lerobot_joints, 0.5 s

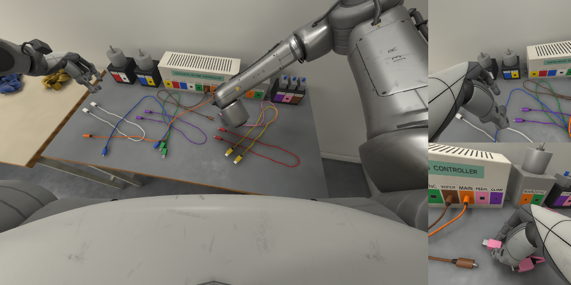R joints 94 32 -112 112 -141 72 -15, 566 -51 836, 24 34 -91, 81 -59 -1, 5, tips 16 33 134, 19 61 135, 7 47 70, -11 45 62. L joints 121 107 -132 115 -94 34 -126, 529 397 1047, 9 -33 -94, -96 -26 0, 13, tips 16 -30 122, 18 -72 123, 7 -47 80, -11 -43 71. Torso joints 711. Base. Head 0 62. Camera 117 3 1391, 47 0 -88, 0 -100 0
{"right_j1.pos": 94.3, "right_j2.pos": 32.2, "right_j3.pos": -112.2, "right_j4.pos": 112.3, "right_j5.pos": -140.9, "right_j6.pos": 72.1, "right_j7.pos": -14.8, "right_grip.pos": 5, "right_thumb_x.pos": 15.8, "right_thumb_y.pos": 33.5, "right_thumb_z.pos": 134.0, "right_index_x.pos": 19.0, "right_index_y.pos": 61.5, "right_index_z.pos": 135.2, "right_middle_x.pos": 7.3, "right_middle_y.pos": 47.5, "right_middle_z.pos": 69.6, "right_ring_x.pos": -10.6, "right_ring_y.pos": 44.8, "right_ring_z.pos": 61.6, "left_j1.pos": 121.2, "left_j2.pos": 106.8, "left_j3.pos": -131.6, "left_j4.pos": 115.2, "left_j5.pos": -93.9, "left_j6.pos": 33.7, "left_j7.pos": -125.9, "left_grip.pos": 13, "left_thumb_x.pos": 16.3, "left_thumb_y.pos": -29.8, "left_thumb_z.pos": 122.4, "left_index_x.pos": 17.7, "left_index_y.pos": -71.8, "left_index_z.pos": 123.1, "left_middle_x.pos": 7.1, "left_middle_y.pos": -47.2, "left_middle_z.pos": 79.9, "left_ring_x.pos": -10.9, "left_ring_y.pos": -43.4, "left_ring_z.pos": 70.9, "t1.pos": 711.5, "forward.pos": 0.0, "left.pos": 0.0, "turn_left.pos": 0.0, "pan.pos": -0.1, "tilt.pos": 61.9}

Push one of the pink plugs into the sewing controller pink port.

{"right_j1.pos": 100.4, "right_j2.pos": 35.4, "right_j3.pos": -110.6, "right_j4.pos": 116.2, "right_j5.pos": -135.4, "right_j6.pos": 72.6, "right_j7.pos": -16.6, "right_grip.pos": 0, "right_thumb_x.pos": 16.8, "right_thumb_y.pos": 43.7, "right_thumb_z.pos": 131.9, "right_index_x.pos": 19.0, "right_index_y.pos": 51.6, "right_index_z.pos": 132.2, "right_middle_x.pos": 7.3, "right_middle_y.pos": 48.5, "right_middle_z.pos": 67.5, "right_ring_x.pos": -11.6, "right_ring_y.pos": 47.0, "right_ring_z.pos": 60.2, "left_j1.pos": 121.1, "left_j2.pos": 106.9, "left_j3.pos": -131.7, "left_j4.pos": 115.4, "left_j5.pos": -94.2, "left_j6.pos": 33.5, "left_j7.pos": -125.7, "left_grip.pos": 13, "left_thumb_x.pos": 16.5, "left_thumb_y.pos": -29.6, "left_thumb_z.pos": 121.8, "left_index_x.pos": 17.3, "left_index_y.pos": -71.7, "left_index_z.pos": 123.1, "left_middle_x.pos": 7.1, "left_middle_y.pos": -47.3, "left_middle_z.pos": 80.1, "left_ring_x.pos": -10.9, "left_ring_y.pos": -43.4, "left_ring_z.pos": 71.0, "t1.pos": 713.6, "forward.pos": 0.1, "left.pos": 0.0, "turn_left.pos": 0.0, "pan.pos": -0.1, "tilt.pos": 61.9}
